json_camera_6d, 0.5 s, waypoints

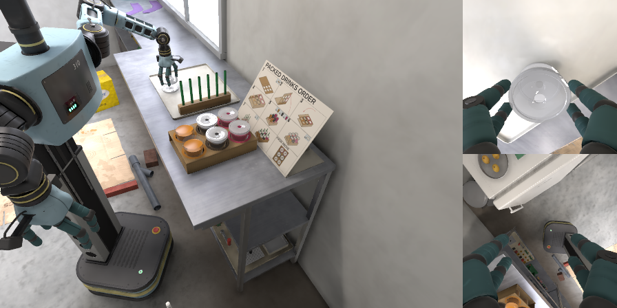R -334 161 558, -1 71 70, -100 -5 3, 84, tips 18 -50 132, 19 50 131, -19 50 131, -19 -50 131. L -326 -395 1455, -1 71 70, -26 68 -69, 77, tips 19 46 131, 19 -47 132, -19 -48 131, -19 47 131. Base. Camera 1698, 1 -71 -70
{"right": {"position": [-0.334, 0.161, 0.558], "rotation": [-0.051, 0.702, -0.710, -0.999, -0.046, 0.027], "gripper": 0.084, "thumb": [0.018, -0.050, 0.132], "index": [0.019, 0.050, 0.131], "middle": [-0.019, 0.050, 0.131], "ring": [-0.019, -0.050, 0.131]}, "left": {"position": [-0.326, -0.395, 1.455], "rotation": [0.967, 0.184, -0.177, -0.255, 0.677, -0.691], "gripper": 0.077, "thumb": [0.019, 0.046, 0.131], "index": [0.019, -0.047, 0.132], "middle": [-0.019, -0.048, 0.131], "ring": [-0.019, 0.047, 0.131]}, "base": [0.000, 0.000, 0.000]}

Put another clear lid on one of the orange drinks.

{"right": {"position": [-0.334, 0.162, 0.558], "rotation": [-0.051, 0.695, -0.717, -0.999, -0.044, 0.029], "gripper": 0.083, "thumb": [0.018, -0.050, 0.132], "index": [0.019, 0.050, 0.131], "middle": [-0.019, 0.050, 0.132], "ring": [-0.019, -0.050, 0.131]}, "left": {"position": [-0.302, -0.445, 1.332], "rotation": [0.966, 0.187, -0.176, -0.257, 0.676, -0.691], "gripper": 0.062, "thumb": [0.019, 0.043, 0.131], "index": [0.019, -0.043, 0.132], "middle": [-0.019, -0.043, 0.132], "ring": [-0.019, 0.042, 0.131]}, "base": [0.000, 0.000, 0.000]}
